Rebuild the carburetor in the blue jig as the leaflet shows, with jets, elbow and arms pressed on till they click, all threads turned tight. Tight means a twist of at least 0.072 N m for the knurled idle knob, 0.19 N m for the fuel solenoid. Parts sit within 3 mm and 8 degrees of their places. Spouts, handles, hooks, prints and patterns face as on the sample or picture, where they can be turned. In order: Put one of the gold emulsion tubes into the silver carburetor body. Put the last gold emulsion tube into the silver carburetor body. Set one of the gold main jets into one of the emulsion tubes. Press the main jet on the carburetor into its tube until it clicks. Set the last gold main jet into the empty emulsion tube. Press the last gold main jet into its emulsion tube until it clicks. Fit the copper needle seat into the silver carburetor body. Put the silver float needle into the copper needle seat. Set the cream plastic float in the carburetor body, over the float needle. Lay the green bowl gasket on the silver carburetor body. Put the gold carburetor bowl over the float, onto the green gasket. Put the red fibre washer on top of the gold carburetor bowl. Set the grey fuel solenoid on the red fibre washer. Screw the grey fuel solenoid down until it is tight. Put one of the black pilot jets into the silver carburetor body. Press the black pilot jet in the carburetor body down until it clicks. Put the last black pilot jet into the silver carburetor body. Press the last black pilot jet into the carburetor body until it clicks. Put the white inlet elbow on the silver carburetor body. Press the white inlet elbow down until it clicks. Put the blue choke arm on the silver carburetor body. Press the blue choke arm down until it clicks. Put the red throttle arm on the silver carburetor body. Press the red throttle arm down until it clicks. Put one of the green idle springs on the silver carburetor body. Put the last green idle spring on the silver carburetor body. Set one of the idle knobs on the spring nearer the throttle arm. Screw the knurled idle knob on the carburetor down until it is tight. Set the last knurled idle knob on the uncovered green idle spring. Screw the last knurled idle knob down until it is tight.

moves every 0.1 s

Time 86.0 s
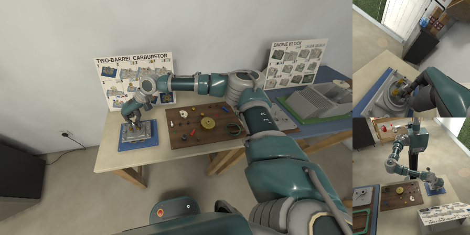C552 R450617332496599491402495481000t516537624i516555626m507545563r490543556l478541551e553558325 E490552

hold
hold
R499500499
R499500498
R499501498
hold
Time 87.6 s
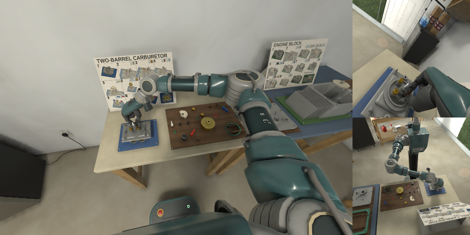C552 R450617332496599491402495481000t515536624i516555626m507545563r490543556l478541551e553558325 E490552

hold
hold
R500499498
R500501498
R499503499
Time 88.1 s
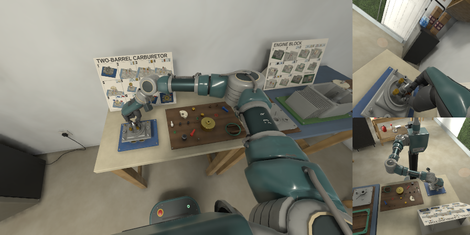C552 R450617332496599491402494481000t515537624i516555626m507545563r490543556l478541551e553558325 E490552

R499503499e499500500
R499503499500500500500e499501500
R499503499e500500500
Re499503500
hold
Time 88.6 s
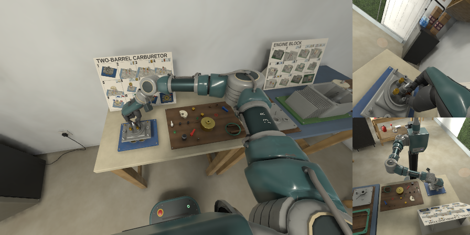C552 R449618332496599490402494481000t516537624i516555625m507545563r490543556l478541551e553558325 E490552

hold
hold
hold
Rt501506498i501495498
Rt500499500i500499500
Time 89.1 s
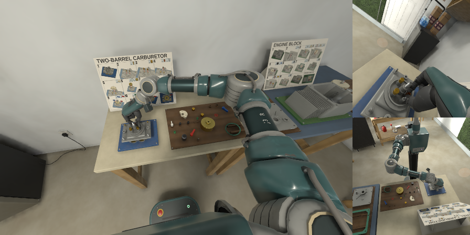C552 R450618332496599490402494481000t516536624i516555625m507545563r490543556l478541551e553559325 E490552

R499500499i500501500
Rt500498500i500502500
R500499499t500498500i500502500
R500498498t500497500i500503500
R499496498
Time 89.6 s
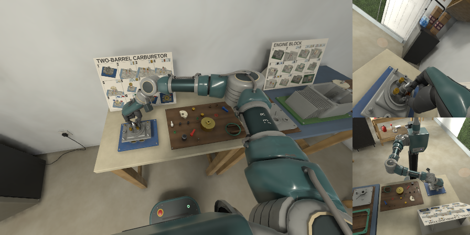C552 R450618332496599491402494481002t516534624i516558625m507545563r490543556l478541551e553558325 E490552

R499494498t500497500
R499490498501500500500i499502500
R500488498503500499500
R503489498505500498500m500500501r500500501l500500501
R506492499506500497500t500501500m500498504r500499502
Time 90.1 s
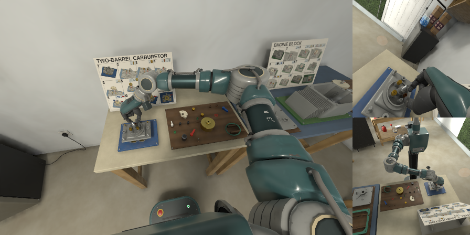C552 R451613332498600496402497481006t516532624i516560625m507545563r490543557l478541552e554555325 E490552

R507499500505500498500m500497505r500498506l501498505e504490500
R505504500504500498500m500500505r500499504l500499503
R502505499m500500504l501498504
Rr500500502l501498503
R499501499m499500502l501499503
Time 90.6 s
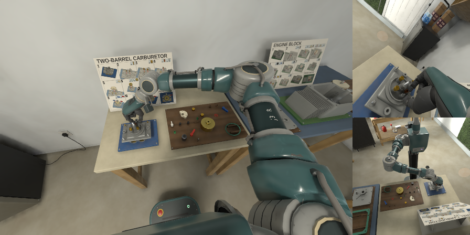C552 R453614333500600500402500481004t516533624i516560625m507543570r490541562l479538557e555552325 E490552

Rm499500502r500500502
Rm500500502r500500502
R499500498m500500502r500500502l500500501
Rm500500502
R500501498m500500502r500500501
R501502499r500499501
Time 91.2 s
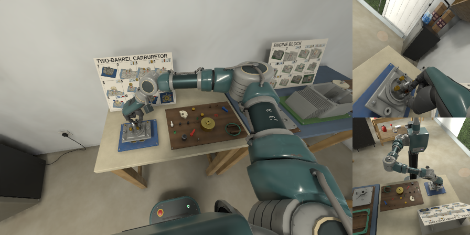C552 R453615333500600500402500481004t516533624i516560625m506543573r490541565l478539559e555552325 E490552

R501502499
R500502499
R499503498
R499503499
R499504498
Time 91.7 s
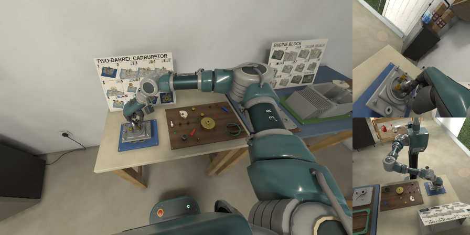C552 R453616333500600500402500481004t516533624i516560625m506543574r490540566l478539559e555553325 E490552

R499506498i500501500
R500509498
R500510499
R501510499i499504501
R501509498i499505502
Ri499506502
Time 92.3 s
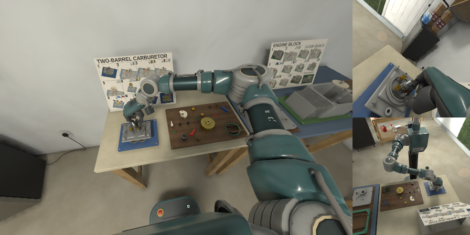C552 R452617333499600501402499481003t516532624i516557624m506543574r490540566l478539559e555554325 E490552

Ri499507502
R501508498i499507502
R501504498i499508502
R501498498
R500492498i499508502
R500485498i499507502
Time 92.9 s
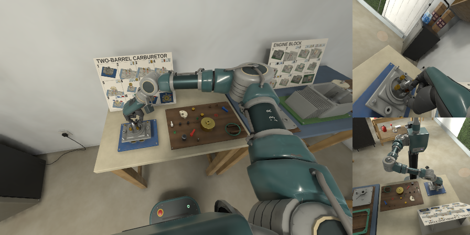C552 R453614333500600500402500481006t516533624i515565626m506543574r490540566l478539559e555553324 E490552

R503474496501500500500i500500501e507484498
R510467496502501500500i500496499e512480497
R525473493503500500500e527485493
R540486491504500501500i500497499e541491488
R549503489504500501500e549499483
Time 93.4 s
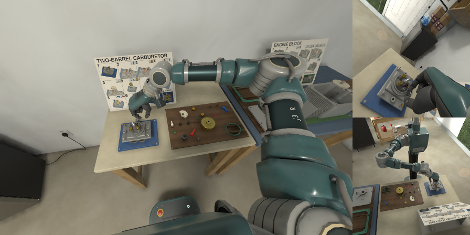C552 R466603330499600505402500481005t516533624i515561626m506543574r490540566l478539559e567545321 E490552

R550511490504500500500
R548517490503500500500
R548518489503500500500
R549517489504500500500e547509469
R549517489504500500500e544507466
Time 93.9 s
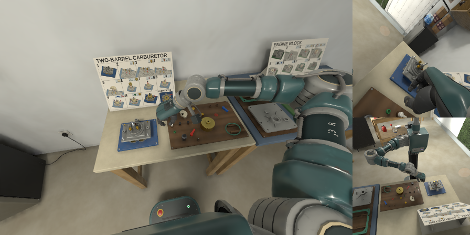C552 R493611325497599513402500481004t516533624i515561626m506543574r490540566l478539559e592548308 E490552

R549517489504500500500
R549518489504500500500
R549519489504500500500
R548518490504500500500
R542516491503500500500
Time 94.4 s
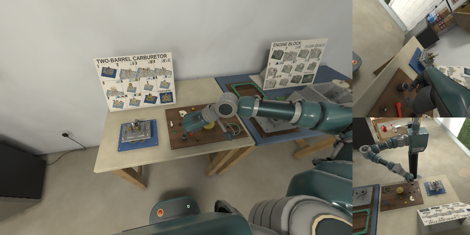C552 R519621321496598520402500482004t516533624i515561626m506543574r490540566l478539559e613554285 E490552

R534515492503500500500
R523514494503500500500
R513511496503500500500
R505507498
R500504499
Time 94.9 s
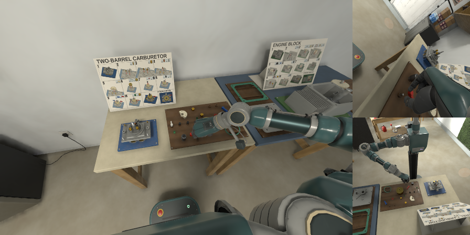C552 R528627319495597524402500482004t516533624i515561626m506543574r490540566l478539559e619555274 E490552

hold
hold
hold
R499505499
R499511498
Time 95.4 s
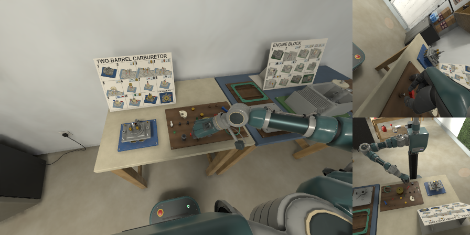C552 R528629319495597524402500482004t516533624i515561626m506543574r490540566l478539559e619556274 E490552

R499512498
R499510498
R499507499
R499504499
hold
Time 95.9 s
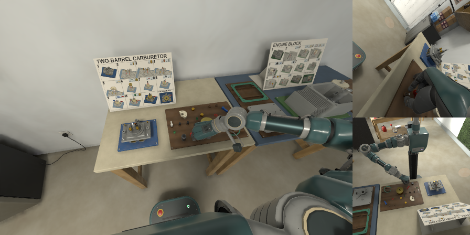C552 R528633319495597524402500482004t516533624i515561626m506543574r490540566l478539559e618557275 E490552

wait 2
R498499499t500503500i501494500
R498499500
Rt499503501
Rt499503501
Rt500502499i500497499m500500499
